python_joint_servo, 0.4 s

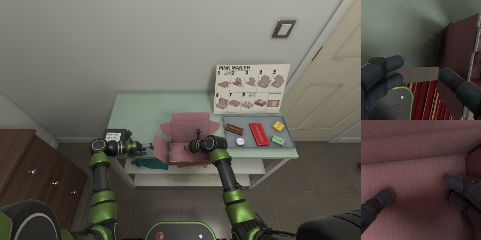R joints -11 -1 92 35 -67 85, 539 -89 23, 39 -5 -92, 0 -100 5, 64, tips 0 -42 146, 12 36 147, -12 42 147. L joints 19 -1 89 76 -94 75, 503 165 75, 28 -54 -79, 4 -82 57, 40, tips 0 29 146, 12 -28 147, -12 -28 147. Torso joints 641. Base. Head 0 54. Camera 107 1 891, 58 0 -81, 0 -100 0
right.servo_j([-0.194, -0.013, 1.608, 0.619, -1.165, 1.485])
right.gripper.move(0.064)
right.move_thumb(0.000, -0.042, 0.146)
right.move_index(0.012, 0.036, 0.147)
right.move_middle(-0.012, 0.042, 0.147)
left.servo_j([0.331, -0.011, 1.550, 1.323, -1.638, 1.301])
left.gripper.move(0.040)
left.move_thumb(0.000, 0.029, 0.146)
left.move_index(0.012, -0.028, 0.147)
left.move_middle(-0.012, -0.028, 0.147)
torso.move(0.641)
base.move(0.000, 0.000, 0.000)
head.move(-0.001, 0.949)

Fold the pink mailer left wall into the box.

right.servo_j([-0.200, -0.008, 1.571, 0.601, -1.151, 1.483])
right.gripper.move(0.063)
right.move_thumb(0.000, -0.043, 0.147)
right.move_middle(-0.012, 0.037, 0.147)
left.servo_j([0.068, -0.043, 1.770, 1.135, -1.515, 1.479])
left.gripper.move(0.042)
left.move_thumb(0.000, 0.031, 0.146)
left.move_index(0.012, -0.030, 0.147)
left.move_middle(-0.012, -0.030, 0.147)
torso.move(0.640)
